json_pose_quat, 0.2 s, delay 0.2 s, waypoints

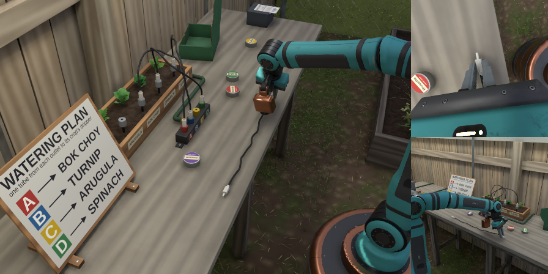R 595 -198 883, 5 -35 -93, -100 -6 -3, 13. Camera 187 1104 1778, 36 -68 -64, -88 -47 0
{"arm": {"position": [0.595, -0.198, 0.883], "rotation": [0.113, 0.712, -0.678, 0.142], "gripper": 0.013}}

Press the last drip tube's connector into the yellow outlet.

{"arm": {"position": [0.617, -0.175, 0.913], "rotation": [-0.014, 0.647, -0.759, 0.069], "gripper": 0.000}}
